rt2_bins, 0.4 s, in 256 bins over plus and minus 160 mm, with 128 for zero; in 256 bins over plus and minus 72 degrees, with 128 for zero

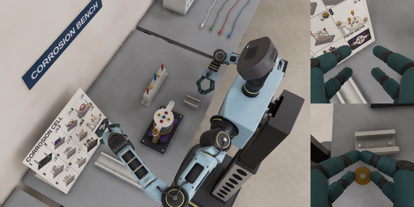R 278 -171 908, -2 70 -71, 100 3 -1, 0, tips 19 -9 127, 19 4 125, -19 19 130, -19 -18 130. L 511 365 1071, 58 -33 -74, -49 -87 0, 28, tips 18 22 131, 19 -22 131, -19 -22 131, -19 22 131. Base. Camera 49 750 2329, 25 -43 -87, -84 -54 3

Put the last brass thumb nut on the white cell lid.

0 169 183 175 128 128 115 255 128 128 128 128 128 128 128 128 128 128 128 128 128 128 128 128 128 128 191 128 128 128 128 128 128 128 128 128 128 128 128 128 128 128
